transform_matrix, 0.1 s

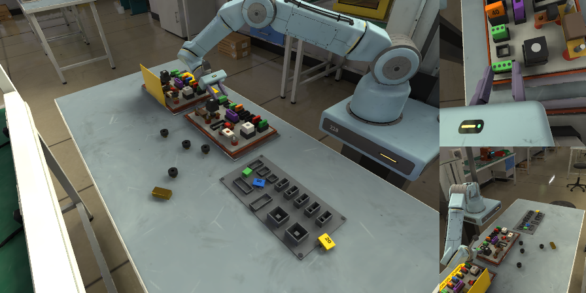R 414 -395 46, 0 82 -58, 100 0 1, 33. Base. Camera 871 320 533, -41 -64 -65, -81 58 -6
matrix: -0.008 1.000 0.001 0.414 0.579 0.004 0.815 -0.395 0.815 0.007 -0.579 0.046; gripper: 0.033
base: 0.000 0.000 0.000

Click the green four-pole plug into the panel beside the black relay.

matrix: -0.006 1.000 -0.001 0.414 0.576 0.004 0.817 -0.395 0.817 0.005 -0.576 0.050; gripper: 0.048
